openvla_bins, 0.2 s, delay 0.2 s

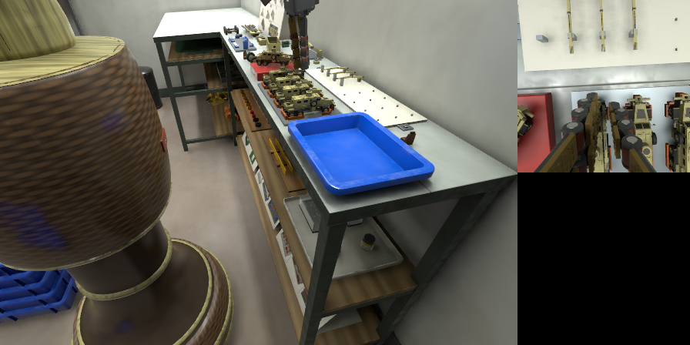R 122 -309 701, 19 74 64, 21 61 -77, 13. Base. Camera 1052, -4 -78 -62

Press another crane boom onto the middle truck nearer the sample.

157 118 140 128 128 128 25 128 128 128
